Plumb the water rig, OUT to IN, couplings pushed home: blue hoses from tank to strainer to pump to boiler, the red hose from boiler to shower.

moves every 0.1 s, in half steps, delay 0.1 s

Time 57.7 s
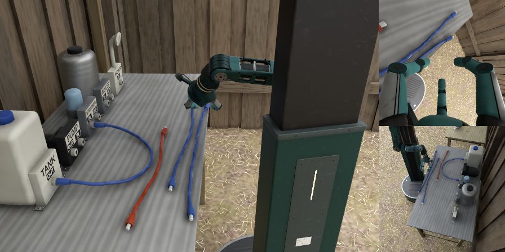C530 R509637539510567574590463522057t500463652i532518652m468518652e585593503

R500538500e500544500
R500532500e500536500
R500520500e500520500
R500506500
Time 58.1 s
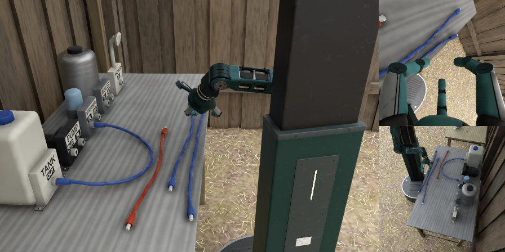C530 R509644539510567574590463522057t500463652i532518652m468518652e585600503

hold
hold
hold
R480500497
R457500493
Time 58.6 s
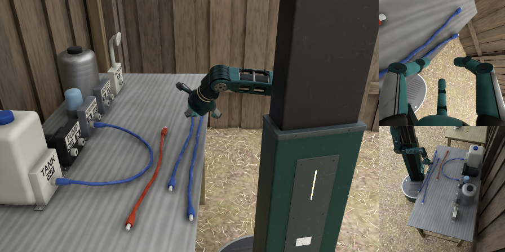C530 R507644539510567574590463522057t500463652i532518652m468518652e584600503

R429500489498498500500
R409500488498496500500
R397500486498496500500
R395500484
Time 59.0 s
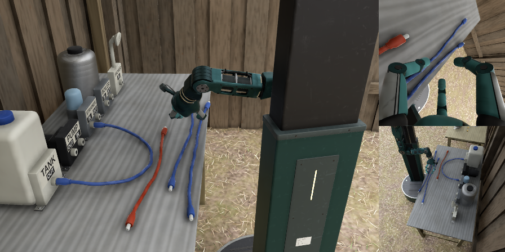C530 R489644537509568573590463524057t500463652i532518652m468518652e566602503

R397504484498498502500
R405510485498496502500
R429526489
R457544493498498502500
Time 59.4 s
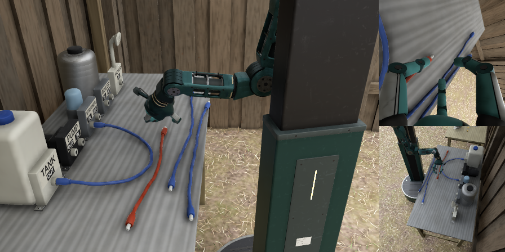C530 R470647534508568573589463525057t500463652i532518652m468518652e547599501

R480548497
R496542499
R500524500
hold
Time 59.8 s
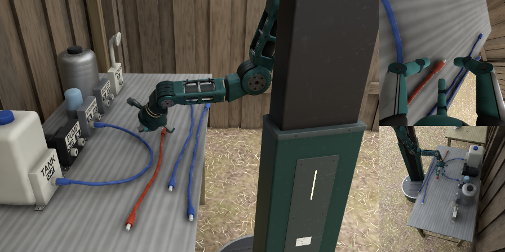C530 R467655533507569572590464526057t500463652i532518652m468518652e544598501

hold
R502500500
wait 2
R500500500
hold
R502504500t500502500i499499500m502499500
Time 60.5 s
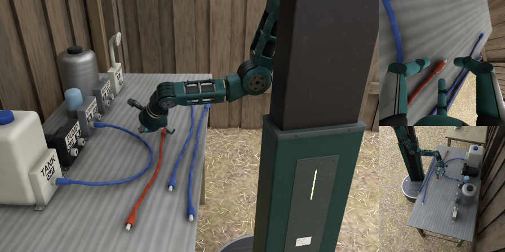C530 R467655533507569572590464526057t500463652i532518652m468518652e544598501

R507518505t500508500i494496500m507496500
R515536508502502498500t500511500i491495500m510494500
R515544508t500511500i491495500m510494500
R508542503t500511500i491495500m510494500
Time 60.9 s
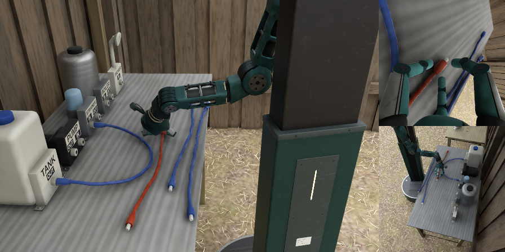C530 R470663535508568573590463525034t500476652i523513652m478513652e544598501

R504526501t500511500i491495500m510494500
R506518499t500510501i491495500m510494500
Rt500497501i491495500m498501500
Rt500501498i497498498m504498497
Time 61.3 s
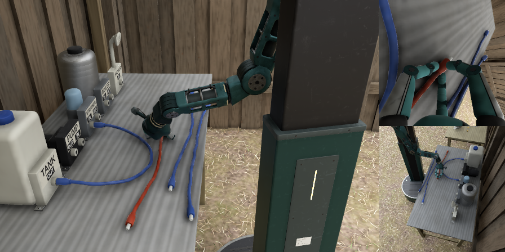C530 R469663534507567574590464525016t500484653i514508652m485509653e544598501

Rt500505496i494497495m509495494
Rt500505498i496497496m508495496
Ri494497496
Rt500505498m509495496
Rt500506497i493496497m510494495
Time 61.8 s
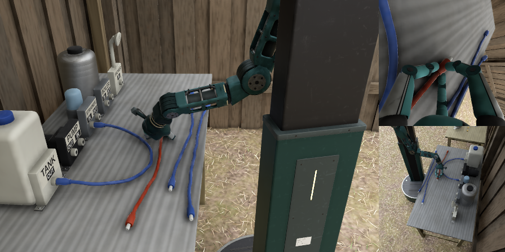C530 R469664535507567574590464525016t500484651i514508650m485509651e544598501

R506512501t500507497i493496497m511494495
R506502501t500508497i492495497m512493494
R506488501t500509496i491495496m513493493
R504472503
R500460500t500508496i497498498m511494494
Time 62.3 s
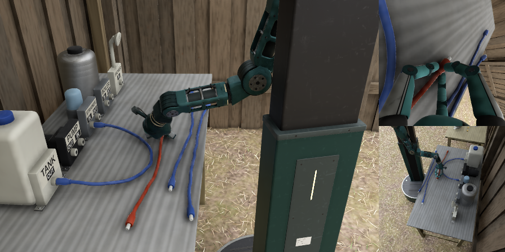C530 R470661535508568573590463525013t500484651i511506649m485509651e545599501

R500470498t500506497i501501500m509495495
Ri502501501m509494495
Rm509494495
Rm509494495
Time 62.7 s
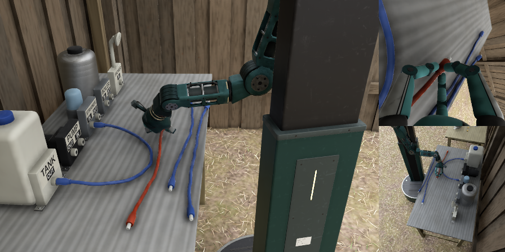C530 R470657535508568573590463525015t500484651i512507650m485509651e546599501

hold
hold
B502500500
Rm509493495 B508500500
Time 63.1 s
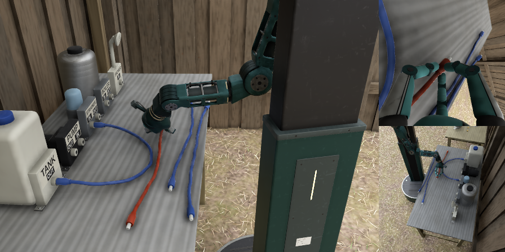C530 R470657535508568573590463525015t500484651i512507650m485509651e546599501

R500500502m509493495 B517500500
Rm509493495 B526500499
Rt500507497m509493495 B535500498
Rm509493495 B543500498
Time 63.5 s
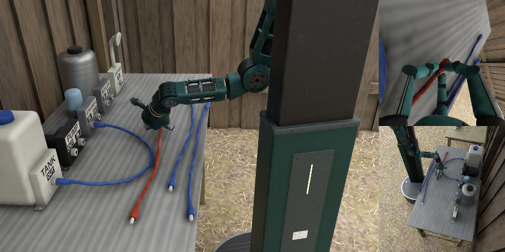C530 R468657544507568573589463525015t500484651i512507650m485509651e544599511

Rm509493495 B550500498
Rm509493495 B556500499
Rm509492495 B562500499
Rm509492495 B565500499
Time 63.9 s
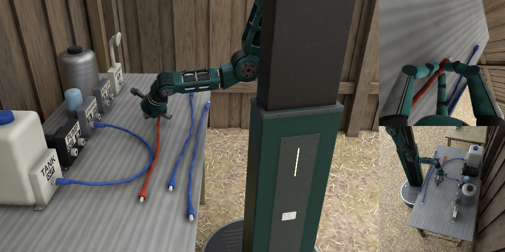C530 R464657571508568573590463525015t500484651i512507650m485509651e541599535

Rm509492495 B568500499
Ri500499500m509492494 B571500500
Rm509492494 B571500500
Rm509492494 B570500500
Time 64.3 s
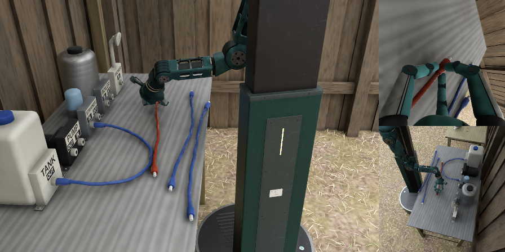C530 R460657598508568573590463525015t500484651i512507650m485508651e536599564

Rt500507496m509492494 B568500500
Ri500499500m508492494 B565500500
Ri500499500m509492494 B561500500
Rm509492495 B556500499
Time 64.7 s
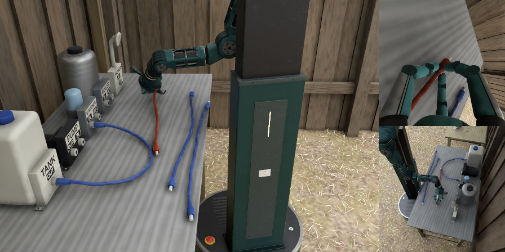C530 R456657626508568573590463525015t500484651i512507650m485508651e532599592

Ri500500501m509491495 B550500500
Rm509491495 B543500500
Rm509491494 B535500500
Rt500508497m509491494 B527500500
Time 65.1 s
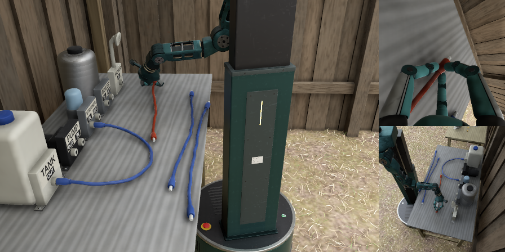C530 R453657645508568573590463525015t500484651i513507650m485508651e529599611

Rm509491494 B518500500
Rm509491494 B508500500
Rm509491494
Rm509491494
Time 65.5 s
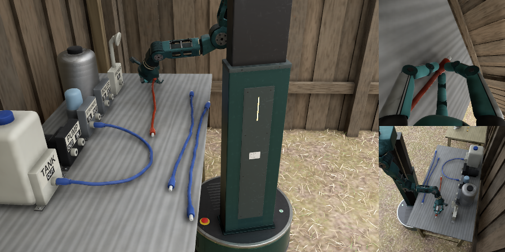C530 R452657650508568573590463525015t500484651i513507651m485508651e528599616

Rt500508496m509491494
Rm509491494
Rm509491494
Rm509491494
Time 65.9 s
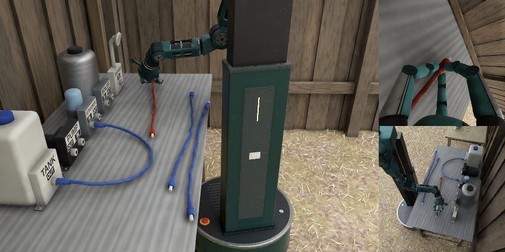C530 R452657649508568573590463525015t500484651i513507651m485508651e528599615

Rm509491494
Ri500499500m509491494
Ri500499500m509491494
Ri500499500m509491494
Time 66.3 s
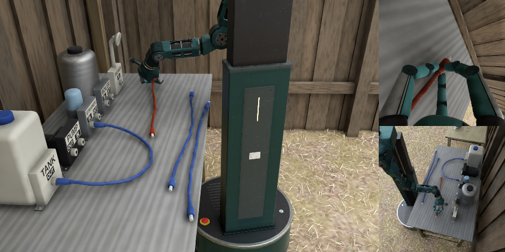C530 R452657649508568573590463525015t500484651i513507651m485508651e528599615

Ri500499500m509491494
R500486500500498500500i500499500m509491494
R500466500500496500500i500499500m509491494
R499460496502486500500i501499500m509491494
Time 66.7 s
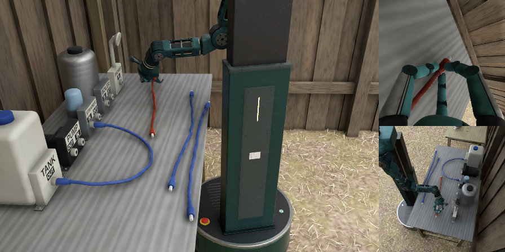C530 R452654649507568573589463526015t500484651i513507651m485508651e529599616

R497466495502474502500i501499500m509491494
R495480493504466503500i500499500m509491494
R495490495504464503500i500499500m509491494
R495498495504464503500i500499500m509491494
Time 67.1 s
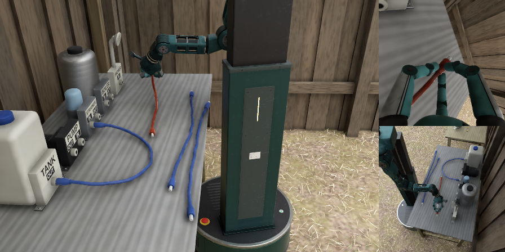C530 R450649648489566574582464545015t500484651i513507651m485508651e537601616

R495500495502464502500i500499500m509491494
R493500495504462503500i500499500m509491494
R493500493504462503500i500499500m509491494
R495500495504464503500i500499500m509491494
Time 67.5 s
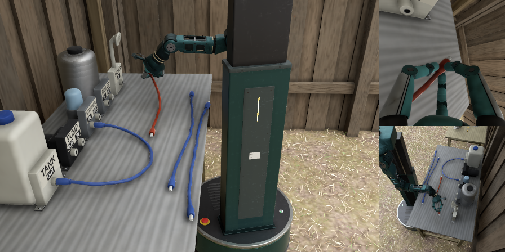C530 R448649646468564569567464565015t500484651i513507651m485508651e545601617

R495500495502464502500i500499500m509491494
R493500495504462503500i500499500m509491494
R493500495504462503500i500499500m509491494
R492500497504464503500i500499500m509491494
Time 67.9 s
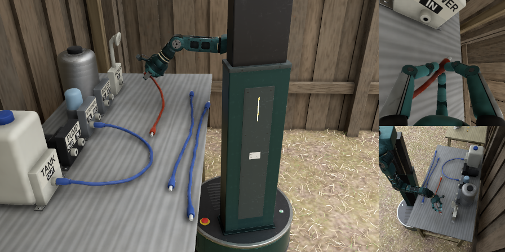C530 R447649645449562559548464580015t500484651i513507651m485508651e550602617

R494500497504464503500i500499500m509491494
R493498495504462503500i500499500m509491494
R493498495504462503500i500499500m509491494
R492500497504462503500i500499500m509491494
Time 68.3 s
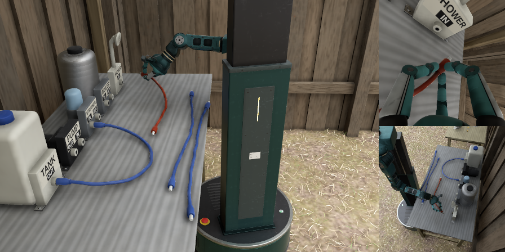C530 R445649643434560545526462589015t500484651i513507651m485508651e551602617

R492500497504462503500i500499500m509491494
R490500496502464502500i500499500m509491494
R488502496502464502500i500499500m509491494
R486504496504462503500i500499500m509491494
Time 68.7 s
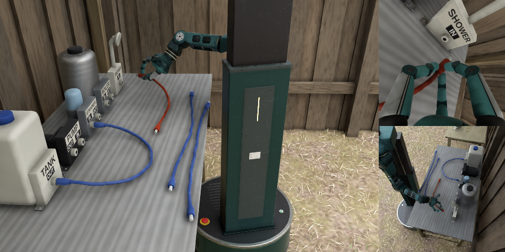C530 R442649642422558524499461592015t500484651i513507651m485508651e548602618

R482508497504462503500i500499500m509491494
R474516498504468501500i500499500m509491494
R465524501502476500500i500499500m509491494
R463530502502486500500i500499500m509491494
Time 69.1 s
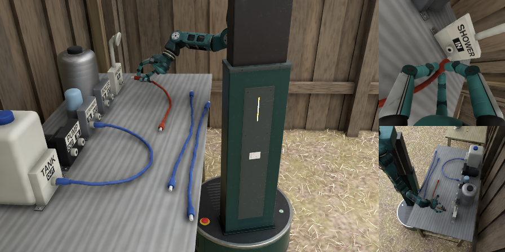C530 R436653641418556508480459589015t500484651i513507651m485508651e539601622

R467530501500496500500i500499500m509491495
R480520499i500499500m509491494
R492508501i500499500m509491494
Ri500499500m509491494
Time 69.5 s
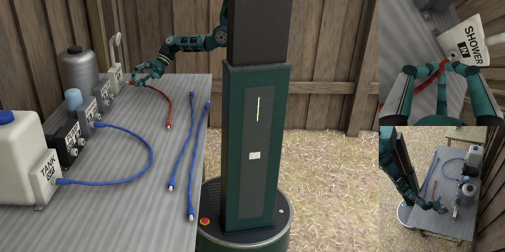C530 R432657641418556507480459589015t500484651i513507651m485508651e533600625

Ri500499500m509491494
Ri500499500m508491495
Ri500499500m508491495
Ri500499500m508491494
Ri500499500m509491494
Ri500499500m509491494
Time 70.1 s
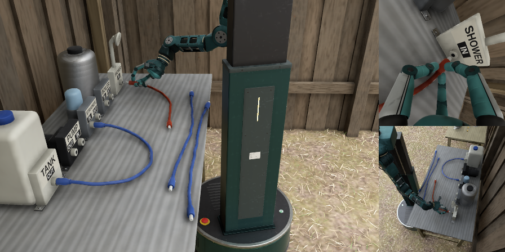C530 R432657641418556507480459589015t500484651i513507651m485508651e533600625

R495500503500498500500i500499500m508491495
R487500508i500499500m508491495
R478500509500498498500i500499500m508491495
R479500507500498498500i500499500m508491495
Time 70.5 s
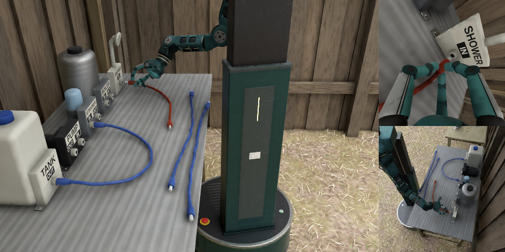C530 R430657643418556506478459588015t500484651i513507651m485508651e530599627

R481500505i500499500m509491495
R483500503i500499500m509491495
R488500500i500499500m509491494
Ri501499500m509491494
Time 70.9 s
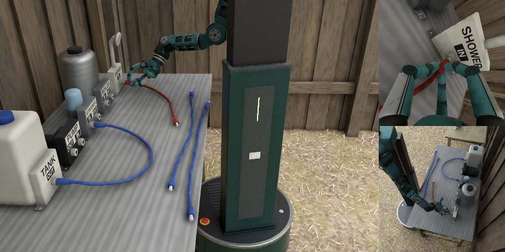C530 R426657643418557506478459588015t500484651i513507651m485509651e527598628

Rt500509495i500499499m510490493
Ri499499499m510490493
Ri499498499m510490493
R494496501t500516491i490493494m518485487
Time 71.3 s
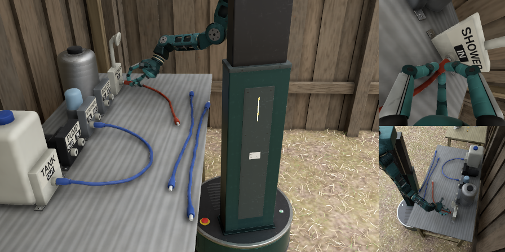C530 R426657643418557506478459588015t500484651i513507650m485508651e527598628

R490494502t500523486i480487486m527480478
R484494501t499524485i480487486m528479477
R480498501i482488487m528479476
R477502503i483489488m528479476
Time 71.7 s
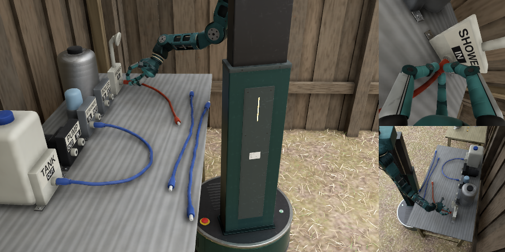C530 R425656643418557506478459588012t500485650i510506649m486508650e525597629

R477502503i484489489m528479476
R479502503t499524485i484489489m528479476
Rt499524485i484489490m528479476
Rt499524485i485490490m528478476
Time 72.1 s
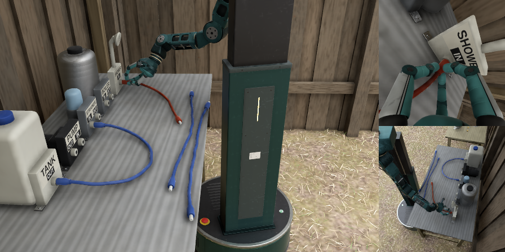C530 R423656644418557506478459588012t500485650i510506648m486508650e523596629

Rt499524485i485490491m528478476
Rt499524485i485490491m528478476
Rt499524485i485490491m528478476
Rt499524485i486490492m528478476
R488502500t499524485i486490492m528478476
R496500499t499524485i486490492m528478476
R500500500t499525484i486491491m528478475
R502500500t499525484i486491491m528478475
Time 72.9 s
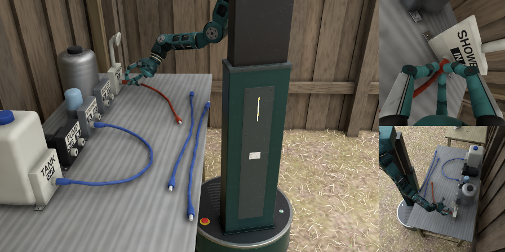C530 R424656644418557506478459588012t500485650i510506649m486508650e524597629

R504500499t499525484i486491491m528478475
Rt499524484i487491492m528478475
Rt499519489i494495497m522481482
Rt499521487i492494496m524479480
R502500498t499524485i489492493m527478476
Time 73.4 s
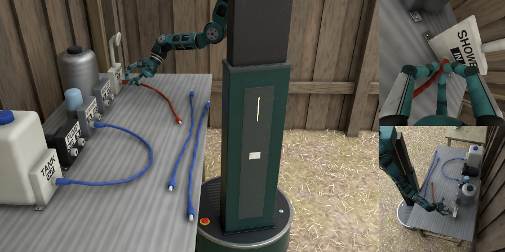C530 R424656644418556506478459588012t500485650i510506649m486508650e525597629

Rt499525484i487491492m528477475
Rt499523486i488492493m527481478
R500500500t500511495i495496498m513489492
R498500500t500499500i501500500m500500501
Rt500499500m499500500
R500498500t500499499i502501500m499501499
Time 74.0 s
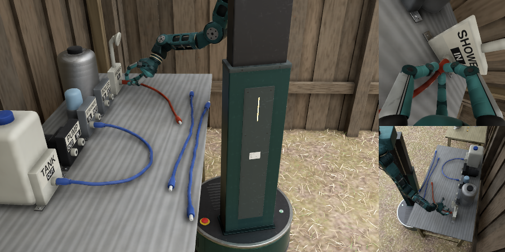C530 R424656643418557506478459588015t500483651i511506649m484509652e524597629

Rt500499499i503502500m499501499
R502496500t500497499i504502500m498501499
Rt500488501i512507502m491505501
Rt500483502i517510503m486508501
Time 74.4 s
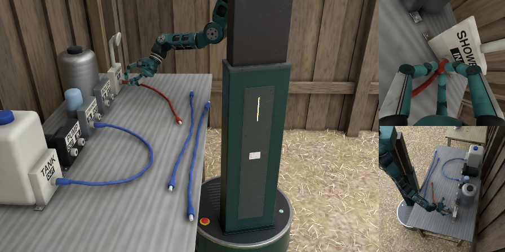C530 R424655643418557506478459588025t500478650i516509650m481511651e525597629

Rt500486502i515509502m487507501
Rt500492501i510506501
R500500500
Rt500498500
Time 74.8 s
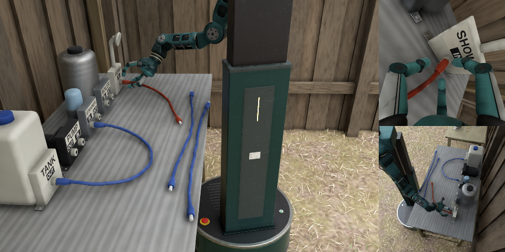C530 R424655643418557506478459588056t500464652i531518652m468518652e525597629

R504488501
R508474499
R515462492500494500500
R523452481500488500500
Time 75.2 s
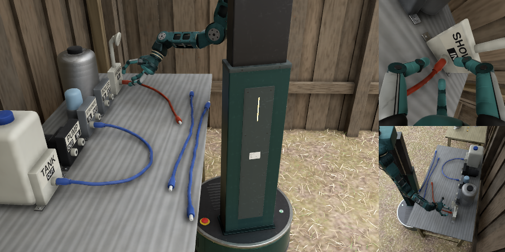C530 R426650643418557504476459588057t500463652i532518652m468518652e527598628

R529458472502480500500
R532476463502472498500
R533490457502468498500
R531494456502466498500
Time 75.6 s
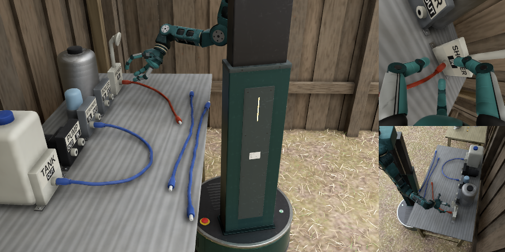C530 R433644635419558490460458581057t500463652i532518652m468518652e531599626

R526496462502470500500
R523496469502474500500
R515498480500484500500
R505498491
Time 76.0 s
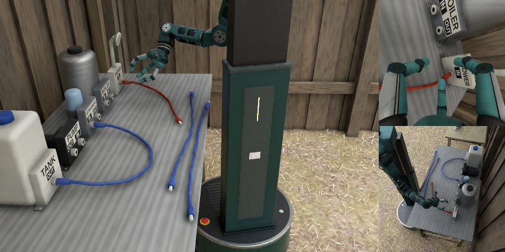C530 R437643628422558476446457572057t500463652i532518652m468518652e532599625

hold
R500500500
hold
R500494500e500492500
R500480500e500478500
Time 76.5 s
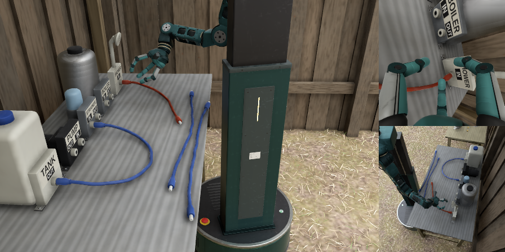C530 R438642627422558476446457572057t500463652i532518652m468518652e532599625

R500464500e500464500
R500460500e500460500
R500468500e500466500
R500484500
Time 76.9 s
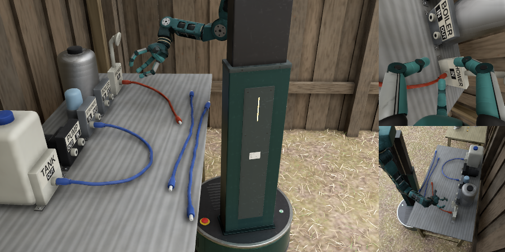C530 R438635627422558476446457572057t500463652i532518652m468518652e532591625

hold
hold
hold
hold
R512502486502488500500
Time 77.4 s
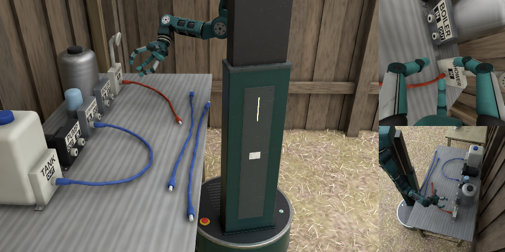C530 R437635627422558476446457572057t500463652i532518652m468518652e532591625

R523506469502476500500
R531506456502468500500
R536508451502466500500
R536508449502464502500
